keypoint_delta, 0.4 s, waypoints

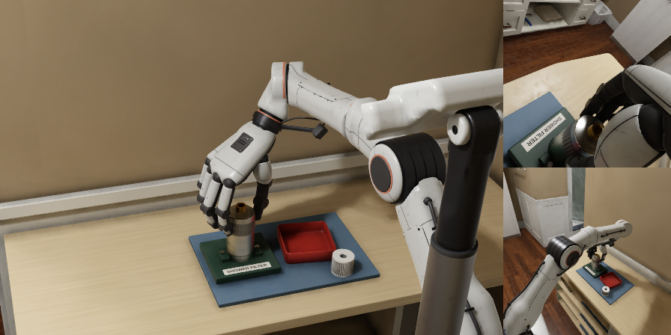R 7 974 1408, 1 100 -1, -78 1 -63, 56, tips 21 28 176, 30 105 178, 5 104 178, -18 100 173, -39 103 155. Base. Camera 1095, 1 52 86, 100 -3 0

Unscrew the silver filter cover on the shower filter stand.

R500500498525500453470499548t500495500i500504500m501506500r500511500l500511500 B500500500
